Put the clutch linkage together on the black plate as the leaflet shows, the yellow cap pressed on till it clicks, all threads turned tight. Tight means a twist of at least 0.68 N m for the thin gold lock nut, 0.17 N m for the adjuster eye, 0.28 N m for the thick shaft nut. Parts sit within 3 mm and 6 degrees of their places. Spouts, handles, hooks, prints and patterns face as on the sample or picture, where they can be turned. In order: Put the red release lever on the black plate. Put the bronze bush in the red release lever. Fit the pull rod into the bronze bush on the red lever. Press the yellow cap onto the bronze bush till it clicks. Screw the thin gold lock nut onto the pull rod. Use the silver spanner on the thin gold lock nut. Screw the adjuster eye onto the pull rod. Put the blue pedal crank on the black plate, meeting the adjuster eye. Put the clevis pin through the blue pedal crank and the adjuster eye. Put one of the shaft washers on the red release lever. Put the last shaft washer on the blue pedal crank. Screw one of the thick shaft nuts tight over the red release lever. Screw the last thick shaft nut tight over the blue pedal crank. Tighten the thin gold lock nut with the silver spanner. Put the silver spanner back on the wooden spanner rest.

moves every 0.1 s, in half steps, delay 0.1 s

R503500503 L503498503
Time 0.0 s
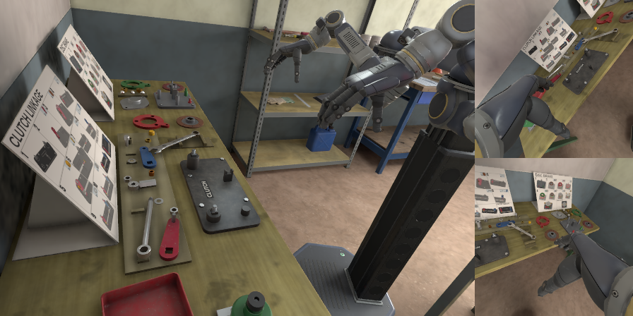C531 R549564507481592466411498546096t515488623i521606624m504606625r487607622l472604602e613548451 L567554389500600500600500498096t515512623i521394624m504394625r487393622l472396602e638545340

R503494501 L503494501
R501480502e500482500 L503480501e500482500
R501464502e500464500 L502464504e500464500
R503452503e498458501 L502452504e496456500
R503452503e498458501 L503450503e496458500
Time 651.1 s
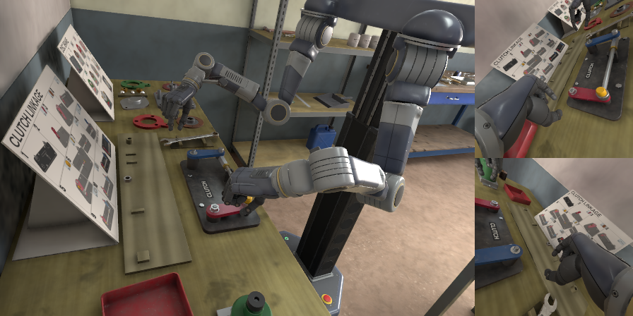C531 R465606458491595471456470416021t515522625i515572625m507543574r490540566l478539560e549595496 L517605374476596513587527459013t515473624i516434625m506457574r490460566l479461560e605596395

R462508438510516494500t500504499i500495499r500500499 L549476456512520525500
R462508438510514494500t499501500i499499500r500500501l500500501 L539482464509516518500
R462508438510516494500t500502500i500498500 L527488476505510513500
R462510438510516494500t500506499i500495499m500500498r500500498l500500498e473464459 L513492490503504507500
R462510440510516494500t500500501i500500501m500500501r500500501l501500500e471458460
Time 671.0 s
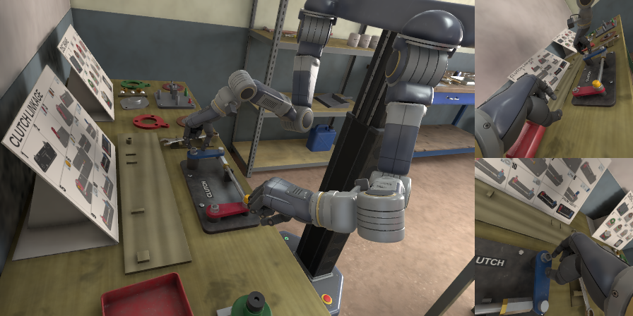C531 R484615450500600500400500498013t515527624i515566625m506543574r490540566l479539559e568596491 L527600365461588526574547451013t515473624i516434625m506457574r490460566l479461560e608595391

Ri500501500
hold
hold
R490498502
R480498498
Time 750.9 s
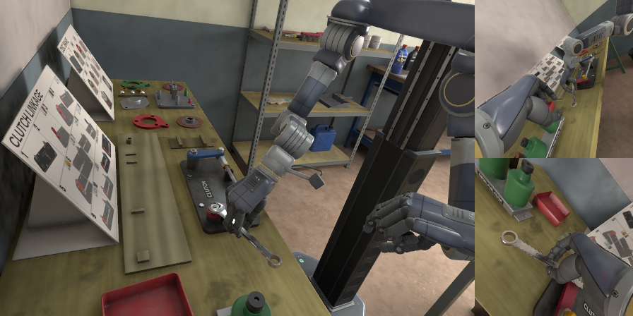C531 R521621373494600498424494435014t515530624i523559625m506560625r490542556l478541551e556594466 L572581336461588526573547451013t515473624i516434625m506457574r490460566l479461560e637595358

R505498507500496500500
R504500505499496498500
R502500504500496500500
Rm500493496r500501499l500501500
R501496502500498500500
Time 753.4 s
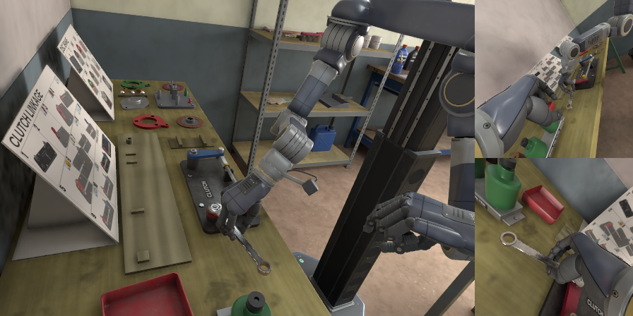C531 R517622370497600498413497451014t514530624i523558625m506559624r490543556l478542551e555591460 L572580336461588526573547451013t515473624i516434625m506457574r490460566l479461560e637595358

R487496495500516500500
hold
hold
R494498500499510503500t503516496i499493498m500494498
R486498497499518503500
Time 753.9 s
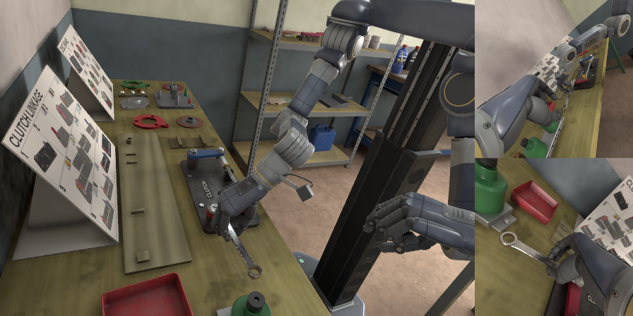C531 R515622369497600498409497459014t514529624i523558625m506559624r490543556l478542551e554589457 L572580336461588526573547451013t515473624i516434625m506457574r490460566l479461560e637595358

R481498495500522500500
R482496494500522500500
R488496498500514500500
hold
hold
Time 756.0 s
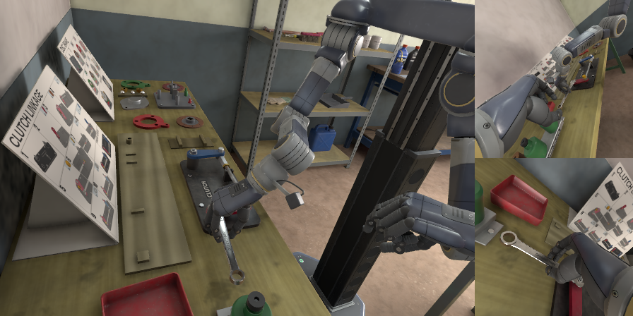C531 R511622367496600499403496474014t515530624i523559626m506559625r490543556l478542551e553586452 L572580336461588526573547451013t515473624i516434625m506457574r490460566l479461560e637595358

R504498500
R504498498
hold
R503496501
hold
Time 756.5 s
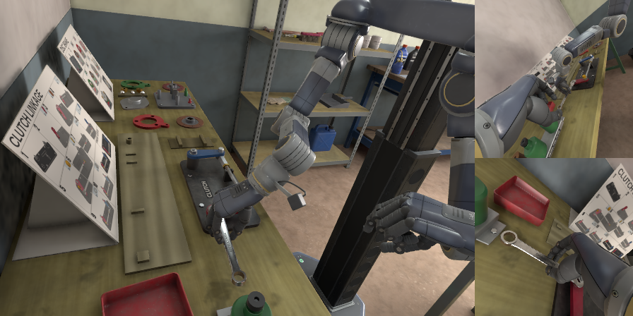C531 R512622367496600499404496474014t515530624i523559626m506559625r490543556l478542551e554586451 L572580336461588526573547451013t515473624i516434625m506457574r490460566l479461560e637595359

hold
R503498501
R504498498
R508498493
R511496489
R511492489
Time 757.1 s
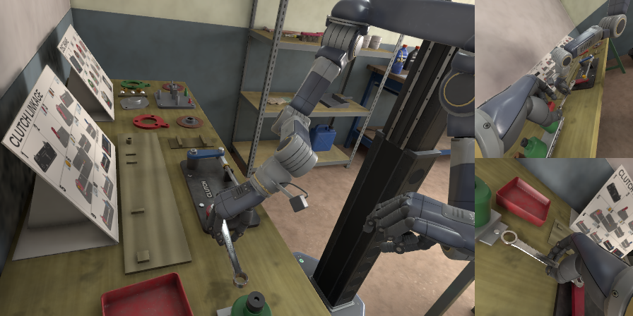C531 R513622365496600499404496474014t515530624i523559626m506559625r490543556l478542551e554585450 L572580336461588526573547451013t515473624i516434625m506457574r490460566l479461560e637595359

R507488491
R506480493
R506470498
R503462501
R501460502
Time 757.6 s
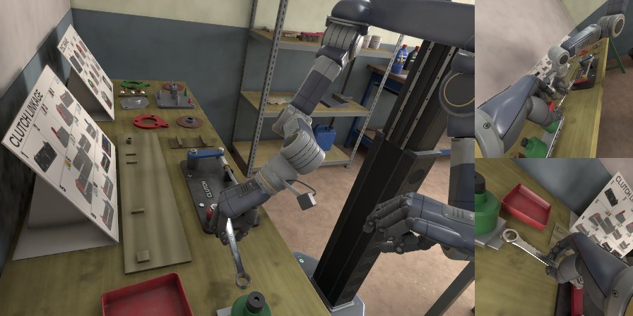C531 R515616363496600499404496474014t516530624i523559626m506559625r490543556l478542551e553583447 L572580336461588526573547451013t515473624i516434625m506457574r490460566l479461560e637595359

R501462502t501516495i499492497
R503464501
R503472501
R501482502
R501490502
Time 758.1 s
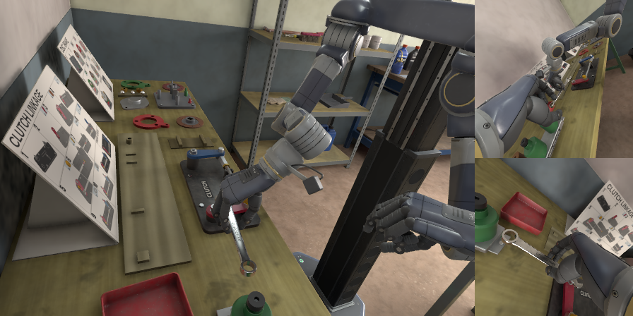C531 R515608362496600499404496474014t515530624i524559626m506559625r490543556l478542551e552581445 L572580336461588526573547451013t515473624i516434625m506457574r490460566l479461560e637595359

hold
R502498504
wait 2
R498496512500496500500e491502510
R495496524500492500500
R488496539500484500500
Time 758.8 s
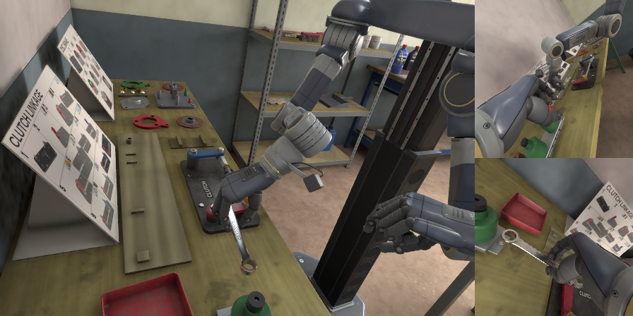C531 R515608363496600499404496472014t515530624i524559626m506559625r490543556l478542551e552581446 L572581336461588526573547451013t515473624i516434625m506457574r490460566l479461560e637595359

R483496554500478500500
R480496567498472501500
R478496574498470501500
R478496574500468500500
R478496574500468500500
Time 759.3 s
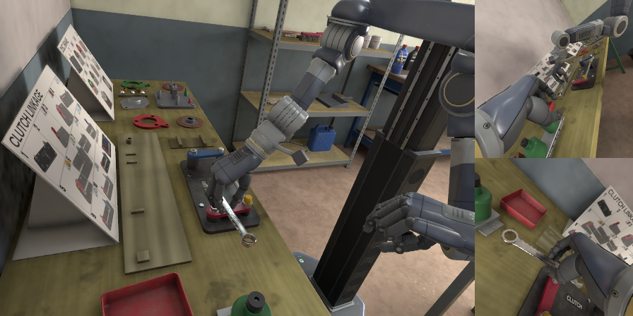C531 R509607378496600498412496452014t515530624i524559626m506560625r490543556l478542551e551590462 L572580336461588526573547451013t515473624i516434625m506457574r490460566l479461560e637595359

R476496574500468500500
R476496574501468502500
R476496574501468502500
R476494574500470500500
R476494574500470500500
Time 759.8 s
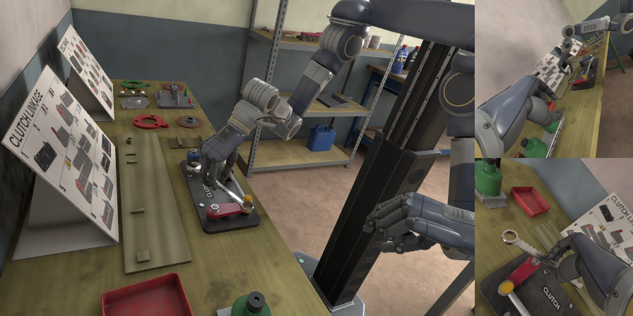C531 R502607399497600496433495426014t515530624i524559626m506560625r490543556l478542551e556597479 L572580336461588526573547451013t515473624i516434625m506457574r490460566l479461560e637595358

R476496574500468500500
R476496574500468500500
R476498574503468501500
R476498574501468502500
R476498574500468500500
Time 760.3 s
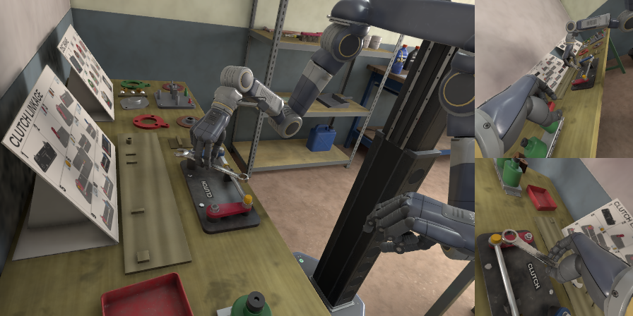C531 R495606419497600496457495410014t515530624i524559626m506560625r490543556l478542551e556597486 L572580336461588526573547451013t515473624i516434625m506457574r490460566l479461560e637595358

R476500574500468500500e477488529
R476500574500468500500
R476500574500468500500
R478500574501468502500
R478500574501468502500
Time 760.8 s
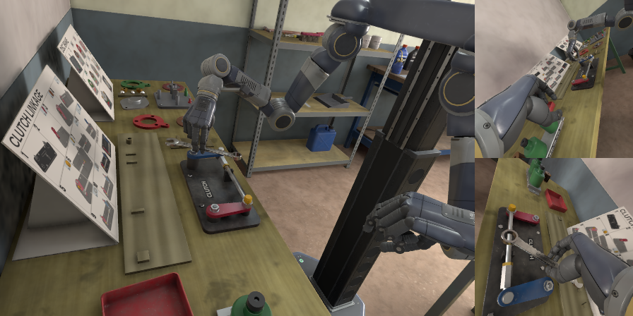C531 R489606437499600495483494402014t515530624i524559626m506560625r490543556l478542551e551595492 L572580336461588526573547451013t515473624i516434625m506457574r490460566l479461560e637595359

R478500574502468499500t501515495
R476498573502470499500
R476498573500470500500
R478500574500468500500
R478500574501468502500
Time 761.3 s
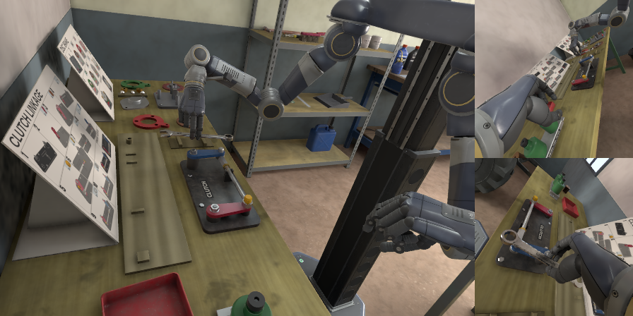C531 R482607457500600495513495401014t515530624i524559626m506560625r490543556l478542551e542588499 L572580336461588526573547451013t515473624i516434625m506457574r490460566l479461560e637595359

R477504570501470502500
R478508567500470500500
R481514564500472500500
R483520559501474502500
R486526551501478502500
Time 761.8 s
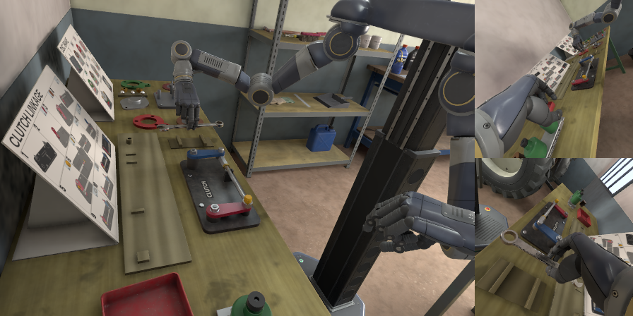C531 R475610478501600494543494410014t515530624i524559626m506560625r490543556l478542551e532577507 L572580336461588526573547451013t515473624i516434625m506457574r490460566l479461560e637595359

R488532539501482502500
R492536527501488502500
R498536516502494499500
R500536506502498499500
R501534502
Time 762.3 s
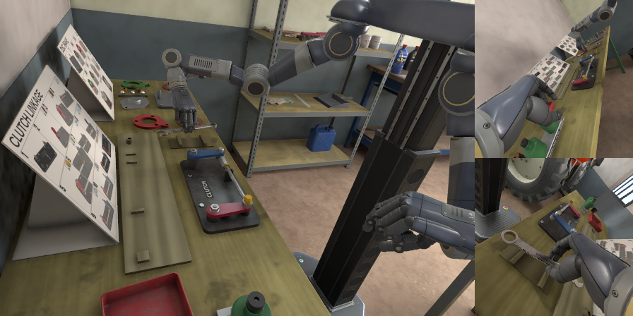C531 R472620486502600495553495416014t515530624i524559626m506560625r490543556l478542551e529573508 L572580336461588526573547451013t515473624i516434625m506457574r490460566l479461560e637595359

R502528499
R504522498
R502516499
R503512501
R503506501
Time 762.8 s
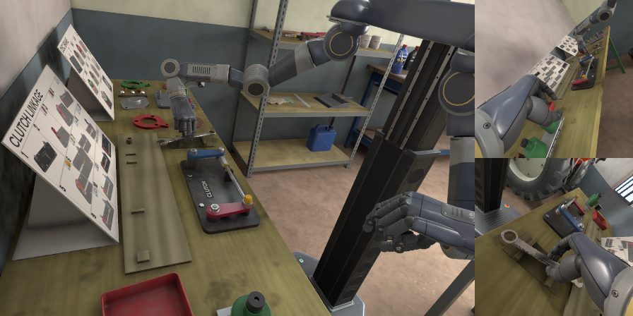C531 R472627486502600495554495416014t515530624i524559626m506560625r490543556l478542551e528573507 L572580336461588526573547451013t515473624i516434625m506457574r490460566l479461560e637595359

R503502501
hold
hold
hold
R502498499
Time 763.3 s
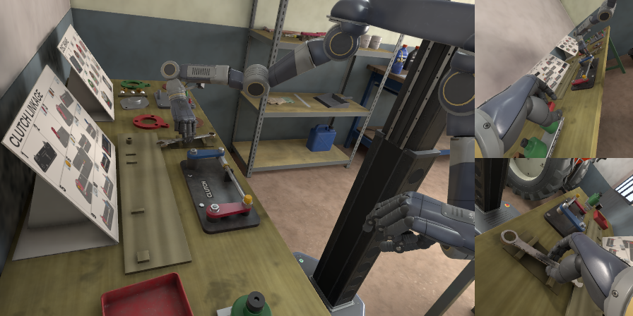C531 R472628486502600495554495416014t515530624i524559626m506560625r490543556l478542551e528573507 L572580336461588526573547451013t515473624i516434625m506457574r490460566l479461560e637595359

Rt501508498i499496498m500497498
Rt499500500i500499500m500499500
R503498501t500498500i500502500m500501500
Rt500497500i500503500m500503500
Rt500497500i500504500m500504500
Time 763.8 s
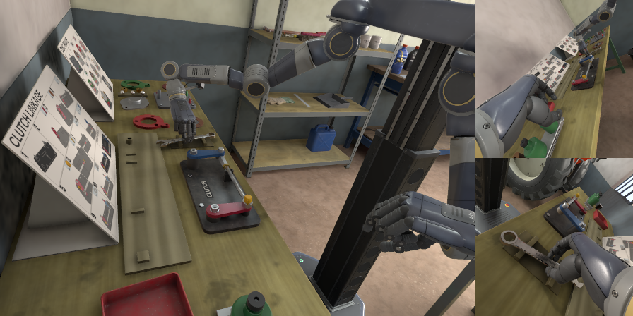C531 R472628486502600495554495416018t515528624i524560626m506561626r490543556l478542551e528573506 L572580336461588526573547451013t515473624i516434625m506457574r490460566l479461560e637595359

Rt500493500i500510500m500509500r500499502l500499501
Rt500496500r500497503l501498505
Ri500506500r500498506l500499503
Rr500499504l501498505
Rr500500503l500500503
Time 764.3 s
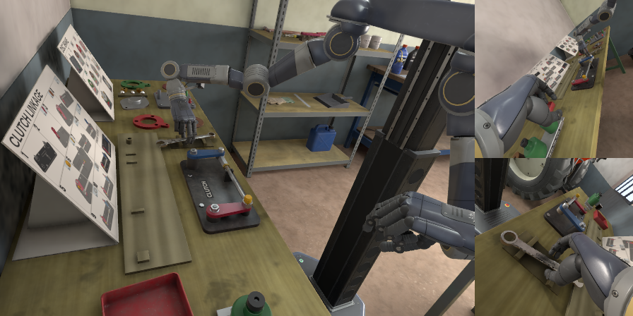C531 R472628486502600495554495416032t515523624i524570626m506570626r490540560l478541555e528573507 L572580336461588526573547451013t515473624i516434625m506457574r490460566l479461560e637595359

Rr500500502
Rr500500502l500500502
Rr500500502
Rr500500502
Rr500500502l501500501
Rr500500502
hold
R504498498l500499501
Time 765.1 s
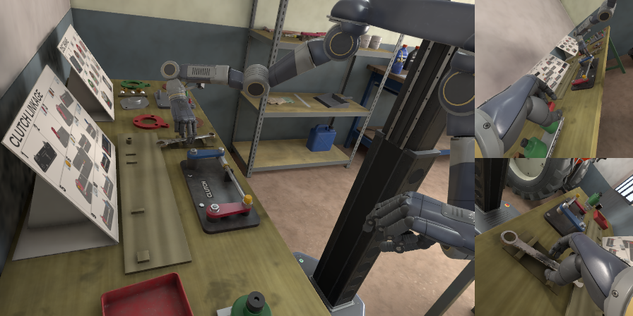C531 R472628486502600495554495416033t515523624i524570626m506570626r490540565l479540559e528573507 L572580336461588526573547451013t515473624i516434625m506457574r490460566l479461560e637595359

hold
hold
hold
R503492501
R503482501
R503468501
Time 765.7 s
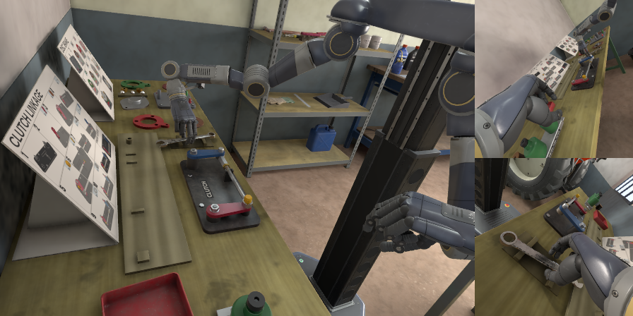C531 R472627485502600495554495416033t515523624i524570626m506570626r490540566l478539560e529573507 L572580336461588526573547451013t515473624i516434625m506457574r490460566l479461560e637595359

R504456500498502501500
R506452500496506500500
R513454499492512497500
R520458501488520496500
R524462501483526496500e532528515
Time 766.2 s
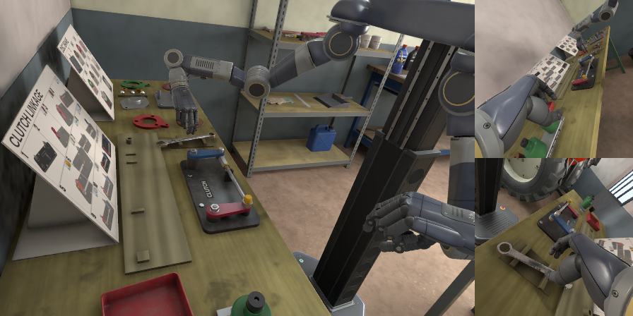C531 R474615485502600491547491412033t515523624i524570626m506570626r490540566l478539560e532576509 L572580336461588526573547451013t515473624i516434625m506457574r490460566l479461560e637595359

R529466501481528495500e540528523
R530468500479530496500e544528527
R530470500479532496500e549528525
R530470500478532494500e550528523
R530468499478530494500e552526522 L502500499
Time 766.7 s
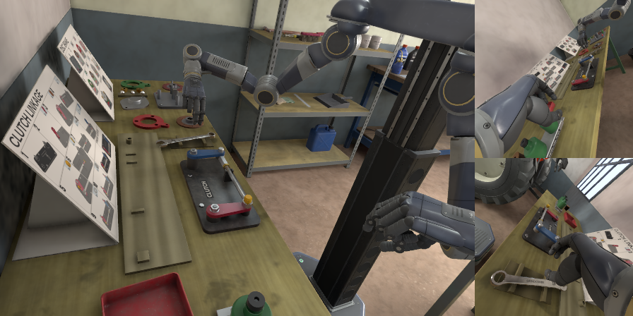C531 R481606485501596472521473406033t515523624i524570626m506570626r490540566l478539560e545584515 L572580336461588526573547451013t515473624i516434625m506457574r490460566l479461560e637595359

R530468499480530493500e553524519
R528470499481530495500e554524510
R526474500481526497500e548526496
R522480500486520497500e534522488
R515486500490514497500
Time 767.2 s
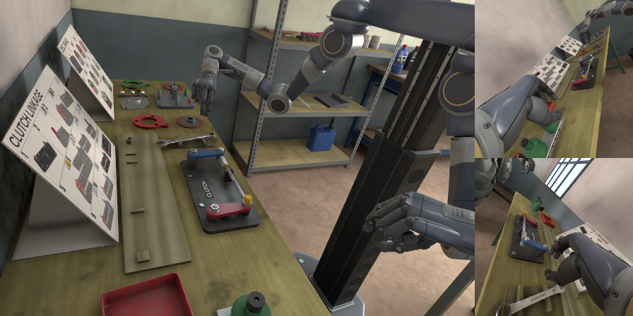C531 R488598484495590456494456411033t515523624i524570626m506570626r490540566l478539560e559591517 L572580336461588526573547451013t515473624i516434625m506457574r490460566l479461560e637595358

R508492499495508498500
hold
hold
hold
R503498501
hold
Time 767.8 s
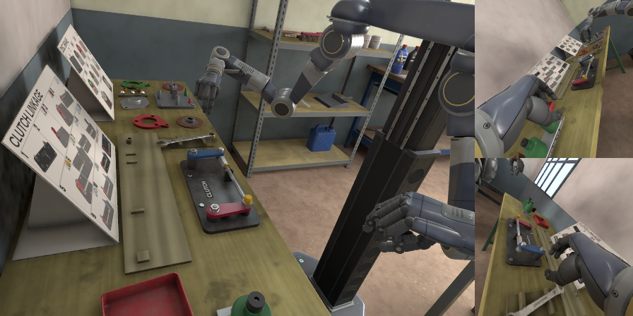C531 R490597483494588453489453413033t515523624i524570626m506570626r490540566l478539560e560592516 L572580336461588526573547451013t515473624i516434625m506457574r490460566l479461560e637595358

R499504503503496501500
R494510502505492502500
R490516502508484503500
R486524503512478504500
R480530504517474504500
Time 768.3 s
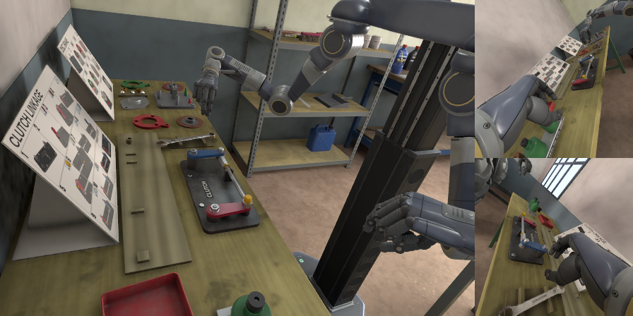C531 R487601484497591458500458409033t515523624i524570626m506570626r490540566l478539560e555589518 L572580336461588526573547451013t515473624i516434625m506457574r490460566l479461560e637595358

R478534505519472503500
R478534505519470503500
R480534504519470505500
R480534504519470505500
R480534504519470505500
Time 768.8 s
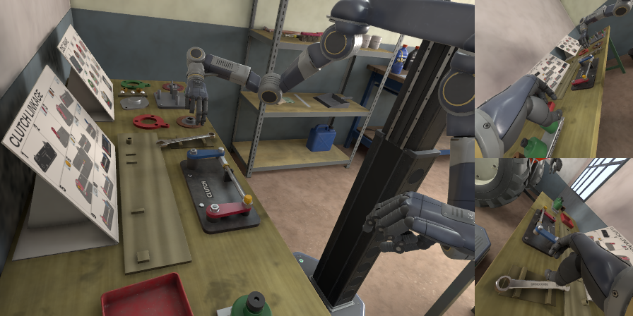C531 R481611486504597475527475407033t515523624i524570626m506570626r490540566l478539560e542580520 L572580336461588526573547451013t515473624i516434625m506457574r490460566l479461560e637595358

R478534505518470506500
R480534504518470506500
R483530505518474506500
R484526504515478505500
R490518502510482503500
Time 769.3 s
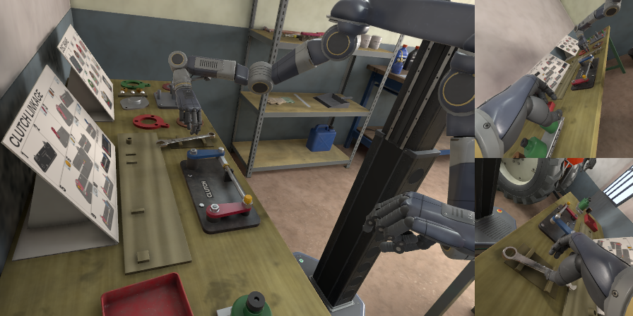C531 R475620487504600492552491415033t515523624i524570626m506570626r490540566l478539560e531571516 L572580336461588526573547451013t515473624i516434625m506457574r490460566l479461560e637595358

R494510502507488501500
R498504501
hold
hold
R504506498
R503514497
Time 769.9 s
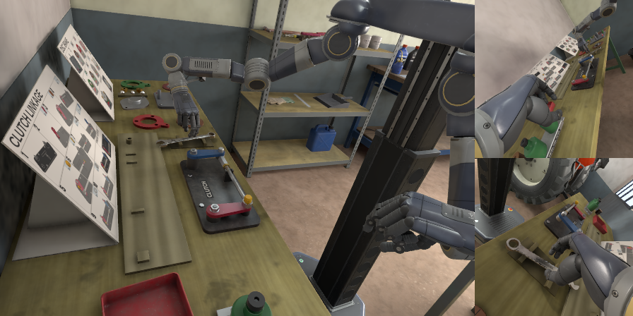C531 R474622488503600495556494417033t515523624i524570626m506570626r490540566l478539560e529570515 L572580336461588526573547451013t515473624i516434625m506457574r490460566l479461560e637595358

R503520497
R502522499
R502520499
R503514501
R503506501
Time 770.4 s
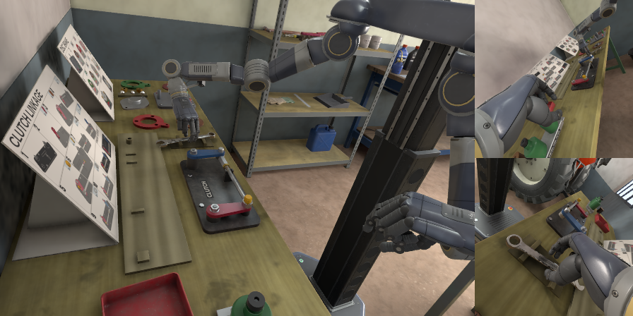C531 R474627487503600495556494417033t515523624i524570626m506570626r490540566l478539560e529570513 L572580336461588526573547451013t515473624i516434625m506457574r490460566l479461560e637595358

hold
hold
Rt500505500i500494500m500494500
hold
Rt500505500i500494500m500494500
Rt500504500i500494500m500494500
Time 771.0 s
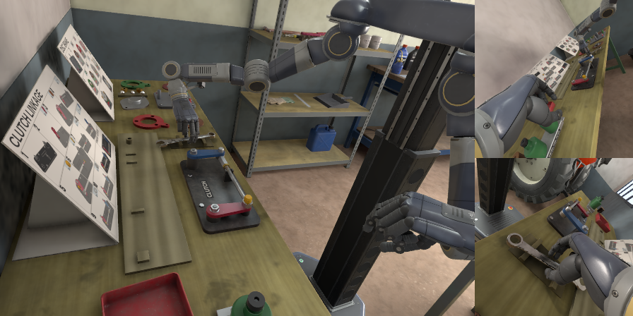C531 R474628487503600495556494417024t515527624i524565626m506565626r490540566l478539560e529570513 L572580336461588526573547451013t515473624i516434625m506457574r490460566l479461560e637595358

Rt500504500i500494500m500494500
Rt500504500i500493500m500494500
Rt500499500i500493500
Rt501504499i499497499m500498499l500500499
Rt501510498i499497498m500497498r500500498l501501498
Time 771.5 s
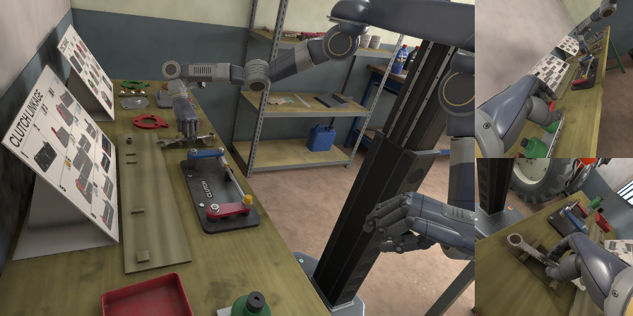C531 R474628487503600495556494417016t515528625i524559627m506559626r490540566l478539560e529570513 L572580336461588526573547451013t515473624i516434625m506457574r490460566l479461560e637595358

Rt502515496i499497497m500496497r500500497l501500497
Rt501514496i499496498l501501497
Rt501513496i499493498m500494497r500500497
Rr500500497l501500498
Rt501512497m499493498l500500498
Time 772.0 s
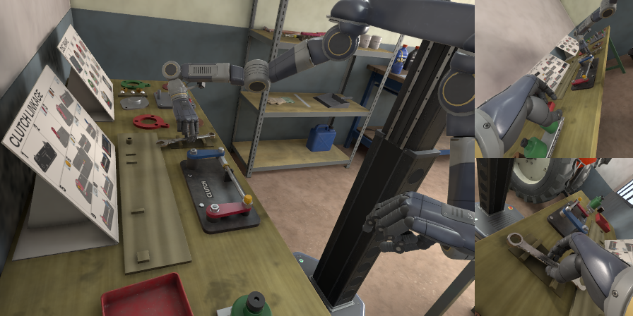C531 R474628487503600495556494417014t515531624i524560625m507560625r490540563l479540556e529570513 L572580336461588526573547451013t515473624i516434625m506457574r490460566l479461560e637595358

Rr500500497l500500498
hold
Rr500501497l500501498
hold
R502498499
R501498497r499501498l500501498
R498496496
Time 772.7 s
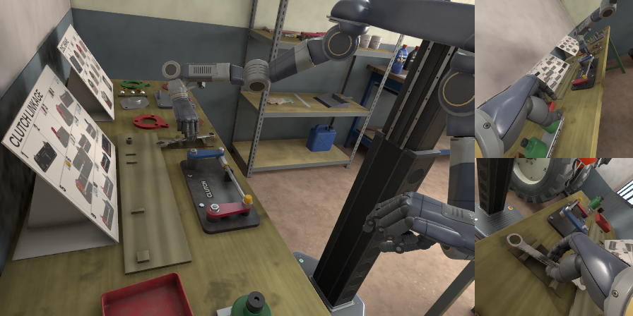C531 R474628487503600495556494417014t515530624i524559626m506559626r491541558l479541553e529570513 L572580336461588526573547451013t515473624i516434625m506457574r490460566l479461560e637595358

R497496493
R497498493r500502499
R497498493
R497498493
R498498494
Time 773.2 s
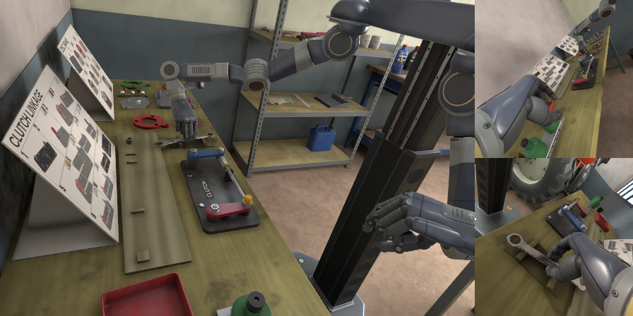C531 R473628485503600495556494417014t515530625i524559626m506559626r490543556l478542551e527569511 L572580336461588526573547451013t515473624i516434625m506457574r490460566l479461560e637595358

hold
hold
hold
Rt500507499i499497499m500497499
Rt501500500i500499500m500499500
Rt500499500i500502500m500502500
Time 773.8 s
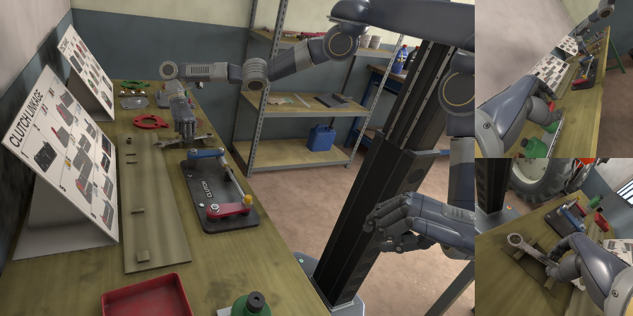C531 R473628485503600495556494417015t515529625i524559626m506559626r490543556l478542551e527569511 L572580336461588526573547451013t515473624i516434625m506457574r490460566l479461560e637595358

Rt500498500i500503500m500503500
Rt500497500i500504500m500504500
Rt500493500i500509500m500510500r500499502l500499501
Rt500494500i500509500r500496503l501497503
Rt500498499r500499505l500498505
